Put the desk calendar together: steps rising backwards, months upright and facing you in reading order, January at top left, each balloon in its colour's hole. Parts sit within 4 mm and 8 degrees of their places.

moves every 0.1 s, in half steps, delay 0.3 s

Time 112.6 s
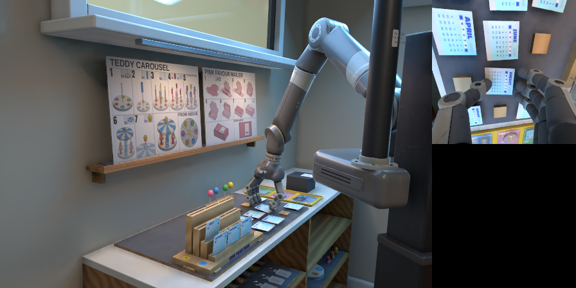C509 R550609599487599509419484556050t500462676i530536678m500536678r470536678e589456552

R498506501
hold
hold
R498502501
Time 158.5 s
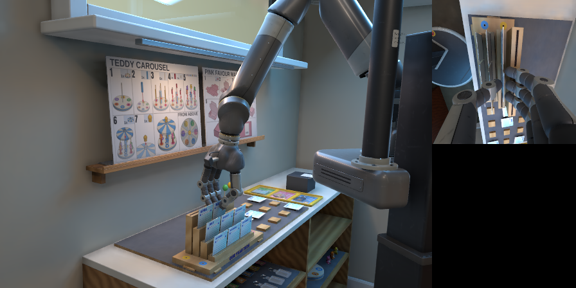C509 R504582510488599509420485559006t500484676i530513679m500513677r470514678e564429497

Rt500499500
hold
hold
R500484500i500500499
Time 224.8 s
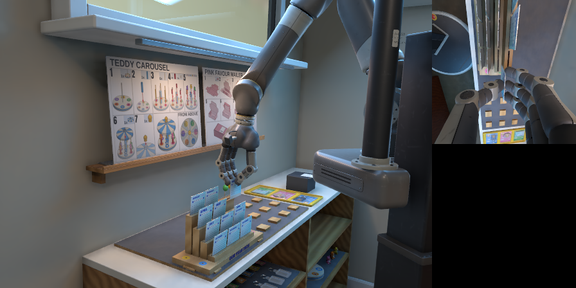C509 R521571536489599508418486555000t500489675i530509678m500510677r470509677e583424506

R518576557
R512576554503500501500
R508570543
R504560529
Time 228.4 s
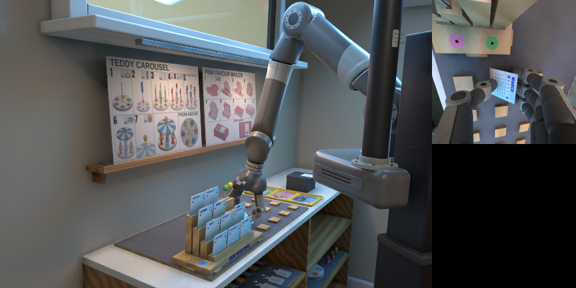C509 R527610561484598511419480555031t500472676i530526678m500526678r470527678e564449533

R493498505497500499500t500497500r500504500
R497498503499500498500
R498496501499500498500t500501500
R498492501499500498500
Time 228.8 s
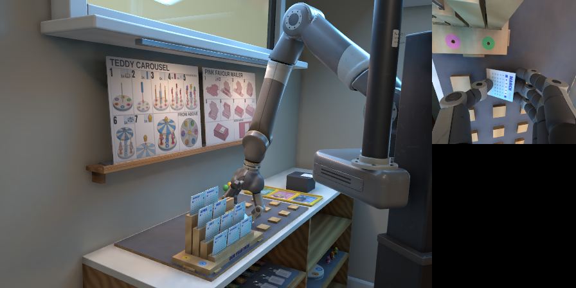C509 R525610562485598510419482555046t500463676i530533678m500533678r470533678e565450535

R501488502499500498500
R502484499499500498500
R503478497
R501480497
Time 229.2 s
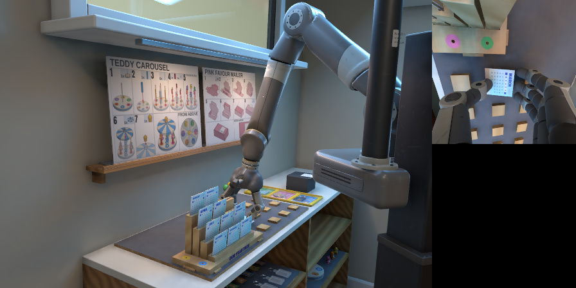C509 R525609562486599509418484555046t500464676i530534678m500534678r470533678e565449534

R502490499
hold
hold
hold
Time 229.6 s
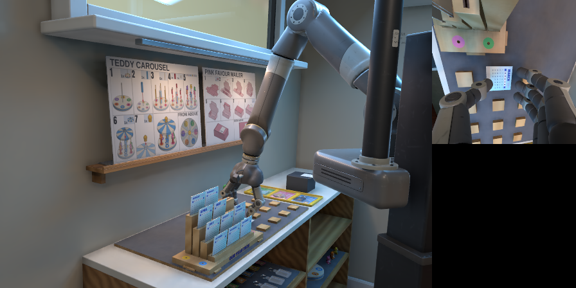C509 R525605562487599509418484555046t500464676i530534678m500534678r470533678e567446533

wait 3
R504486489t500508500i500492500m500492500r500492500
R510472478t500512500i500488500m500488500r500488500
R515460469501500502500t500512500i500488500m500488500r500488500
R518456466t500512500i500488500m500488500r500488500
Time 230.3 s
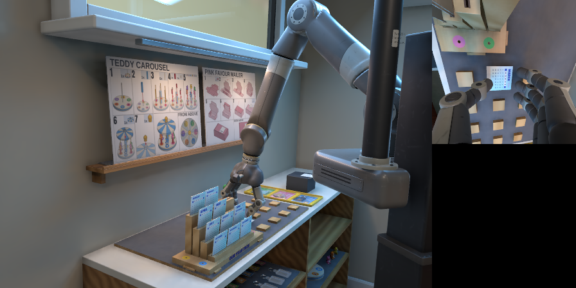C509 R526605562487599509418484555046t500464676i530533678m500533678r470533678e568445532

R517452464t500502500i500499500m500499500r500499500
R516452462501500502500t500505498i500497499m500497499r500497499
R516452462t500501500i500499500m500499500r500499500
R517454464t500503500i500497500m500497500r500497500
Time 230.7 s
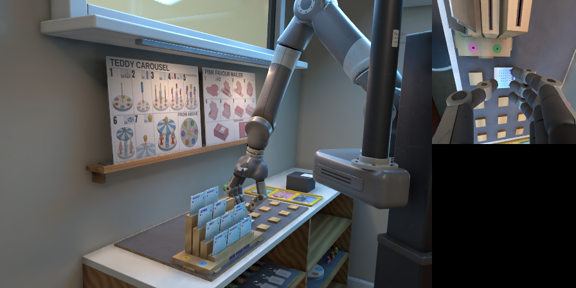C509 R529596555486599510419483555018t500478676i530519678m500519678r470519678e573436524

R517454464500500500500t500505498i500497499m500497499r500496499
R513456459501500502500t500502500i500497500m500497500r500498500
R500466454501500502500i500499500m500499500
R485478450501500502500t500502500i500499500m500499500r500499500
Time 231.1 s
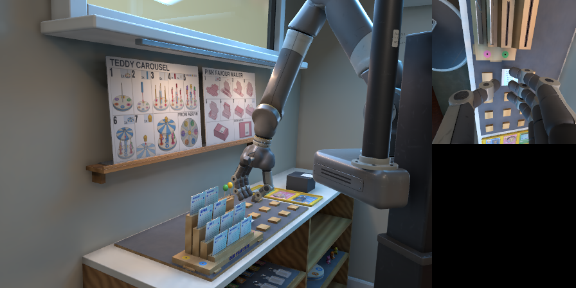C509 R533585547485598510419482555014t500480675i530518678m500518678r470517678e581428514

R473492448502500504500t500499500i500501500m500501500r500500501
R466502447t500502500i500499500m500499500r500498500
R465508450t500499500i500501500m500501500r500500499
R467512455t500502500i500499500m500499500r500499499
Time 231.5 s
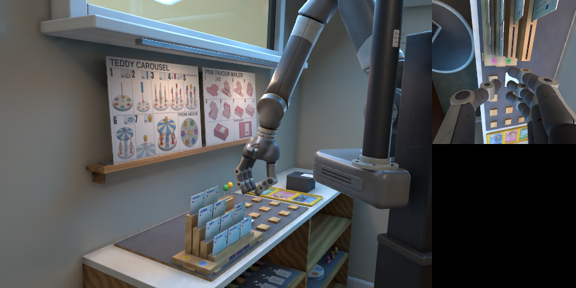C509 R531578536483598512419479555010t500483675i530516678m500516678r470516678e582423504

R473512464501500502500t500505498i500497499m500497499r500497499
R481508471t500506498
R490504482i500497499
Rt500496502i500502501m500502501r500503501
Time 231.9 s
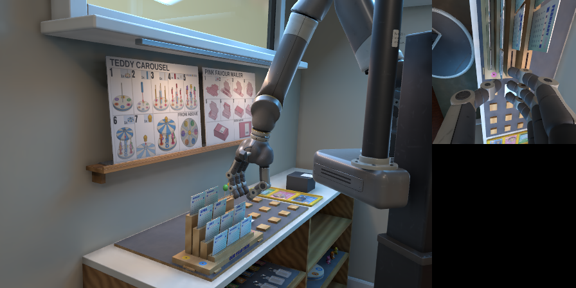C509 R524580526482598512419478555009t500483675i530516678m500516678r470515677e575424498

Rm500502501
R500500500i500502501r500503501
hold
hold
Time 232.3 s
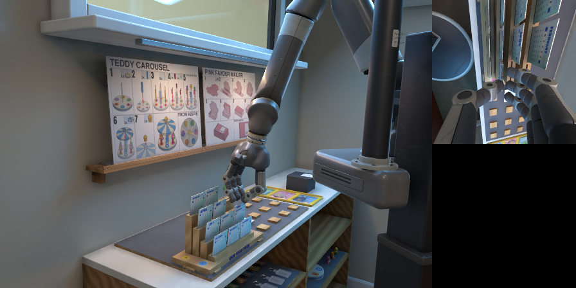C509 R522581523481597513420478555005t500486674i530514677m500514677r470514677e573424496

hold
R497508499
R497516497499498498500
R497518499
R498516501
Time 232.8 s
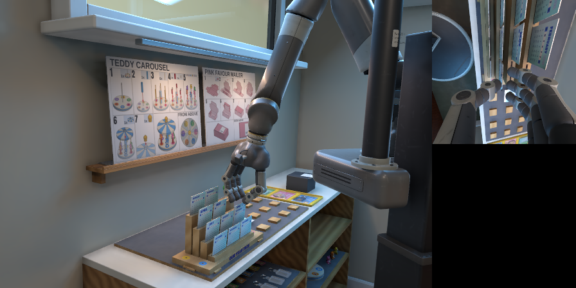C509 R522581523481597513420477555009t500483676i530515678m500515678r470515678e572425496

R502510499
R502506499
hold
hold
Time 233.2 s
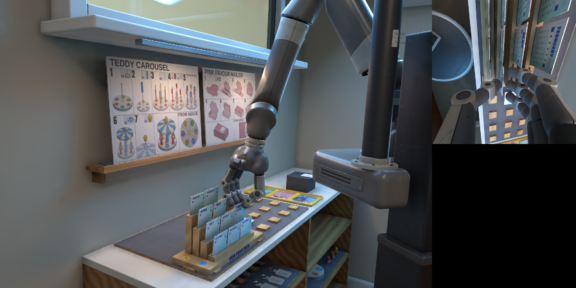C509 R521585522482598512419479554009t500483676i530515678m500515678r470515678e569427497

hold
Rt500504500i500496500m500496500r500496500
hold
Rt500505500i500495500m500496500r500495500
Rt500504500i500495500m500496500r500495500
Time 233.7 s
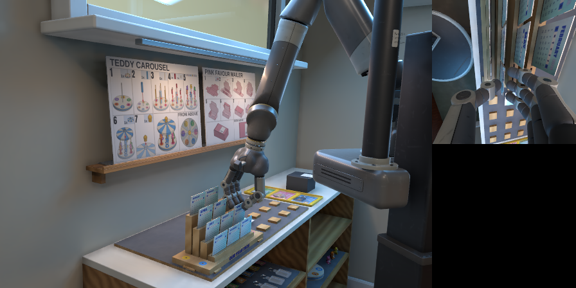C509 R521586522482598512419478554008t500483676i530515678m500514678r470515678e568427497

Rt500504500i500495500m500496500r500495500
Rt500501500i500500499m500501500r500500499
Rt500503498i500500499m500500499r500500499
Rt500505497i500498499m500499499r500499499
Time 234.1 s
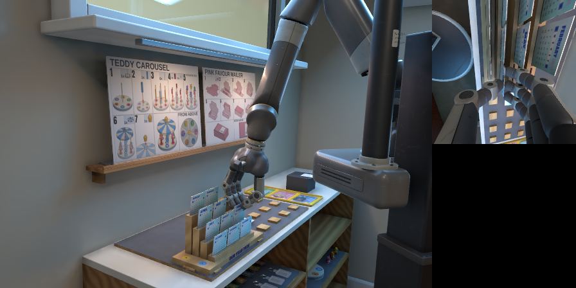C509 R521586522482598512419478554000t500487676i530509678m500510678r470509678e568427497

hold
Ri500497499m500498499r500497499
hold
R498498501t500504499
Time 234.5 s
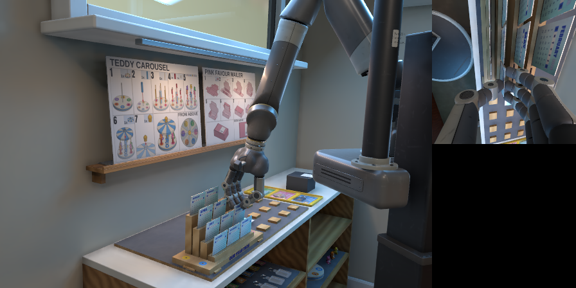C509 R521586522482598512419478554000t500489675i530510678m500510677r470510678e568427497

R498494501
R500492500
R500494500
hold
R501498502
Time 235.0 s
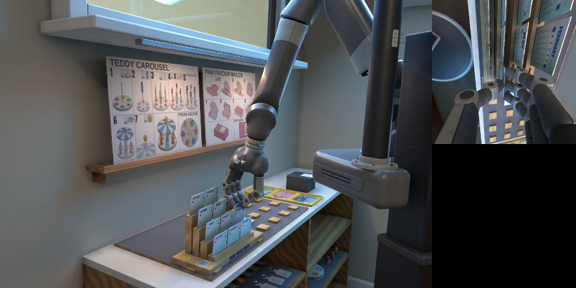C509 R521585522482598512419478554000t500489675i530509678m500510677r470510678e569426497

hold
hold
hold
R501486502497502499500
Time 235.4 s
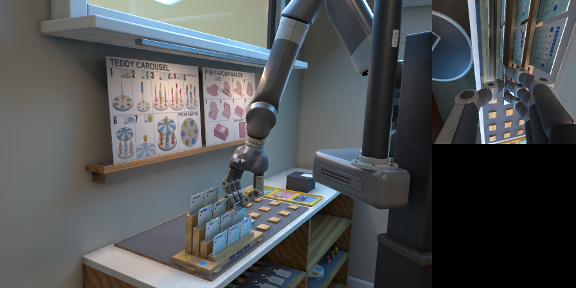C509 R521584523482598512419478554000t500489675i530509678m500510677r470510678e570426497

R502472506496502500500
R501464508493500499500
R498464510493500499500
R489474514491500500500e531498532
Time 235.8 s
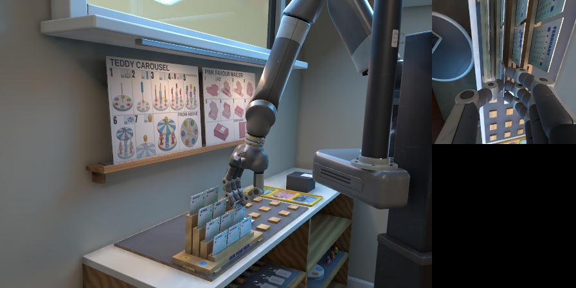C509 R521581523482598511419479555000t500489675i530509678m500510677r470510678e574425499

R480488515490500498500e515508539
R479498518490500498500
R478502514493500499500
R488504507
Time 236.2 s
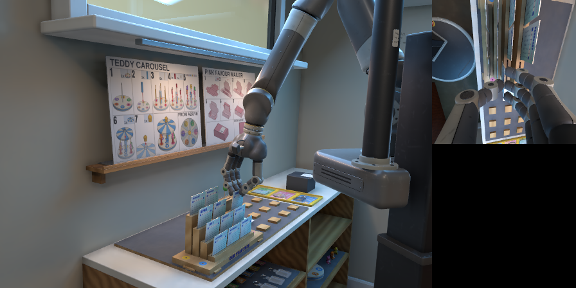C509 R519576526484599505419484556000t500489675i530509678m500510677r470510678e581424505

R494502502
hold
hold
hold
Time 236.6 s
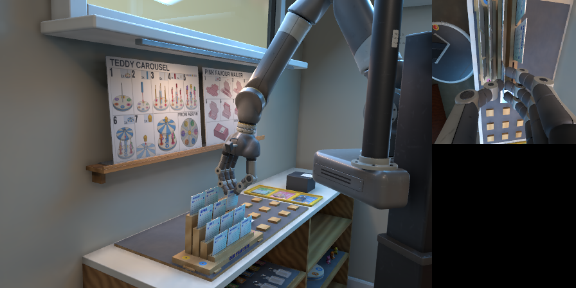C509 R516576528484599502419486557000t500489675i530509678m500510677r470510678e580426509

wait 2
R500502500497500499500
R500504500496500500500
R499506503496500502500
R501508502496500502500
R501508502
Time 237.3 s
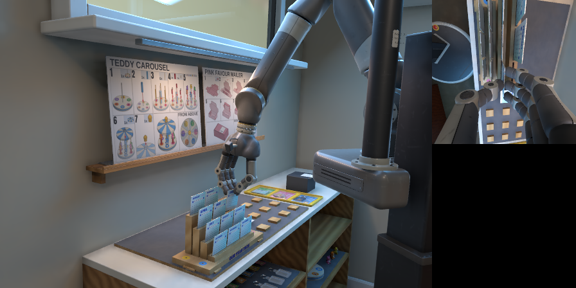C509 R516576527485599500419487557000t500489675i530509678m500510677r470510678e580426510

R501506502
R501504502
R503502503
R503502501502500499500
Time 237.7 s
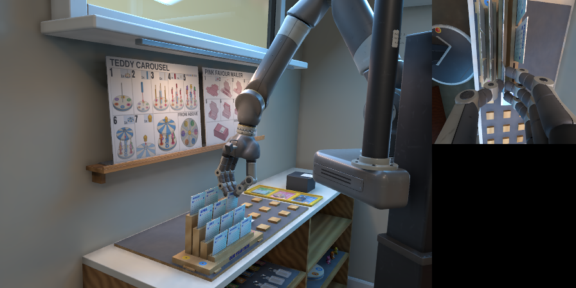C509 R516578528484599498419488557000t500489675i530509678m500510677r470510678e579428512

R499504498507500497500
R495508493510500493500
R493508490512500493500
R495504493510500493500
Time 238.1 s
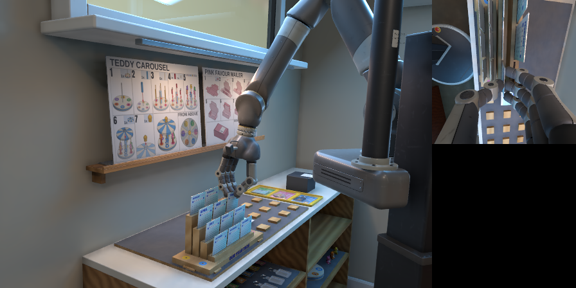C509 R517579528485599499419488557000t500489675i530509678m500510677r470510678e578428511

R498500496
R499500498
hold
hold
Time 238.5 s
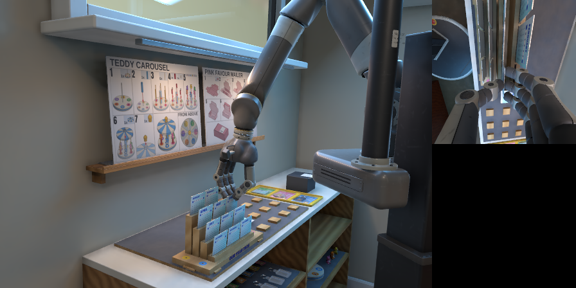C509 R516580527489599507418487556000t500489675i530509678m500510677r470510678e573428505

Rt500503499i500498500m500499500r500498500
Rt500501500i500499500r500499500
R502498499t500499500i500501500m500501500r500501500
Rt500497500i500502500m500503500r500503500
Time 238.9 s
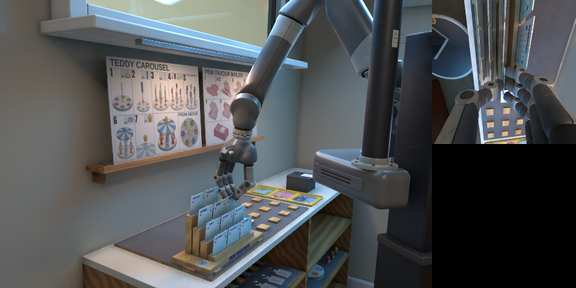C509 R516580527489599507418487556000t500489675i530509678m500510677r470510678e572428505

Rt500496500i500504500m500504500r500504500
Rm500503500
Ri500503500
Rt500498500r500501500
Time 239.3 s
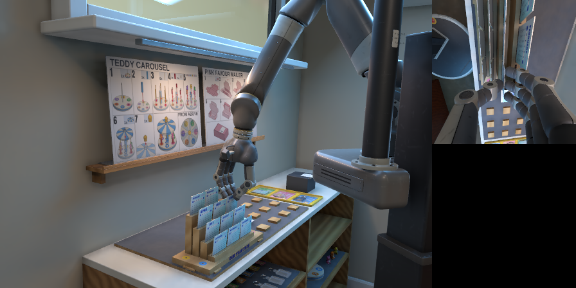C509 R516580527489599507418487556003t500486676i530511678m500512677r470512678e573427505

Rr500501500
Ri500501500m500501500
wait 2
R500482500
R502464504
R507450517
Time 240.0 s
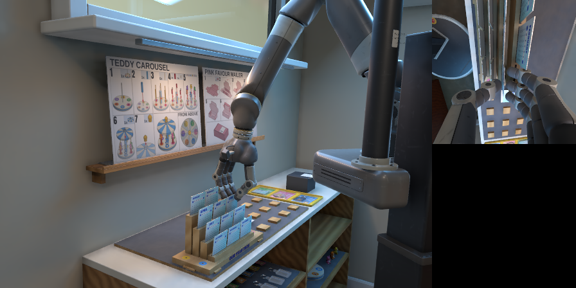C509 R516580527489599507418487556008t500483676i530515678m500515678r470515678e573427505

R511450535t500496500i500504500m500504501r500505500
R515476555500500500500t500487500i500513500m500513501r500513500
R520510566503500501500t500480500i500518500m500518500r500518500
R517538565t500483500i500517500m500517500r500516500
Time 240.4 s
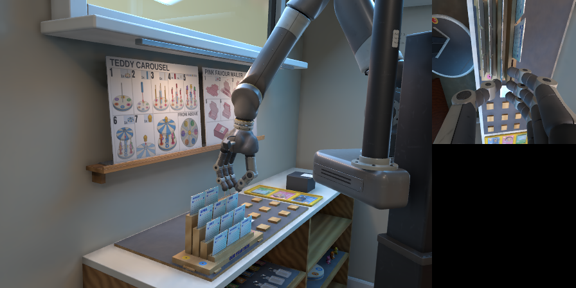C509 R517570530489599507418487556010t500482676i530516678m500515678r470516678e580424503

R516554556i500510500
R516562552m500505500
R514562553501500502500
R514562553
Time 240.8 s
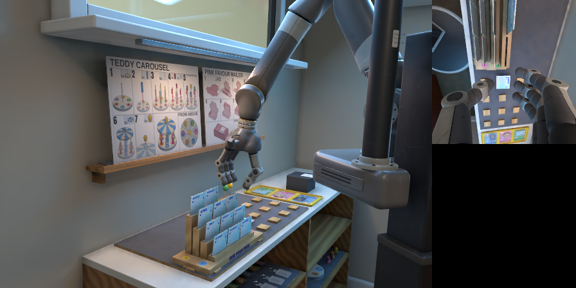C509 R521577544489599508418486556047t500464676i530534678m500534678r470534678e579428512

R516562552
R515564550503500503500
R514566542
R509556526
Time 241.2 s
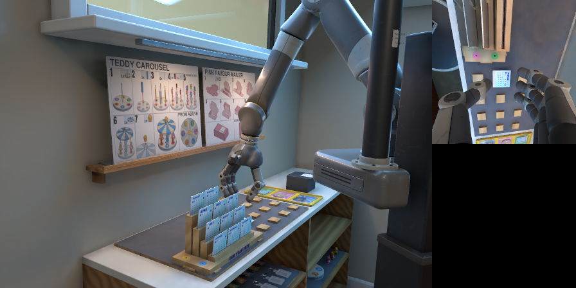C509 R524591556488599507418486556050t500462676i530535678m500536678r470535678e574437525

R503542512
R502524504
hold
R500500500
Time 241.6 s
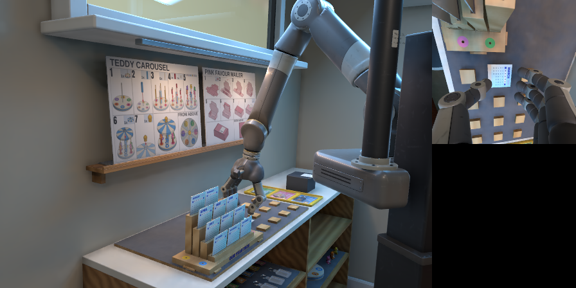C509 R526604562487599509418485556051t500462676i530536678m500536678r470535678e569445533

hold
hold
hold
hold
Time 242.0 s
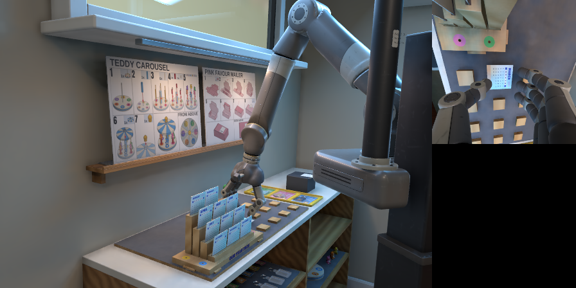C509 R526605562487599509418484556051t500462676i530536678m500536678r470535678e568446533

R500512500
R500524500
R500524500
R498516501
R494508502
